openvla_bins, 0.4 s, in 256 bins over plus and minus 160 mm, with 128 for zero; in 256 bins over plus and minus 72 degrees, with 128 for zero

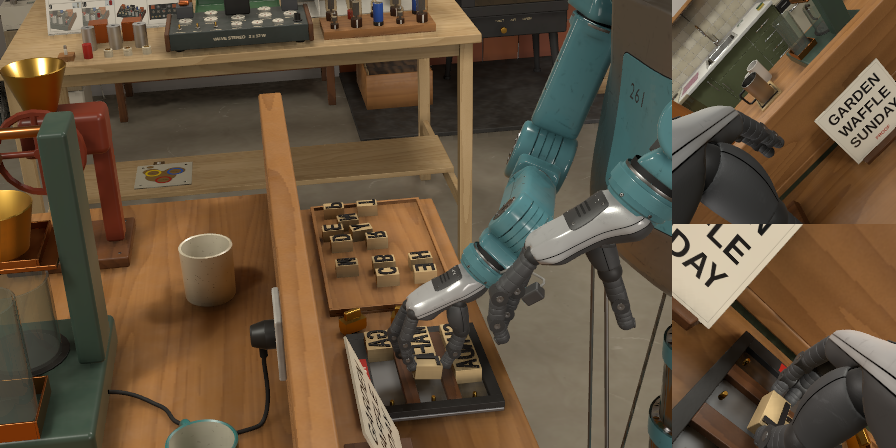R 123 180 1439, -7 89 45, -100 -3 -9, 31, tips 15 23 124, 22 69 126, 4 70 126. L 214 91 1013, 5 90 44, 100 -5 0, 96, tips 15 12 123, 21 -106 124, 4 -106 125. Base. Camera 853, -5 -90 -44

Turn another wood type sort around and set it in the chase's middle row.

129 132 130 128 130 124 43 128 128 128 128 128 128 128 128 128 128 128 128 128 128 128 255 128 128 128 128 128 128 128 128 128 128 128 128
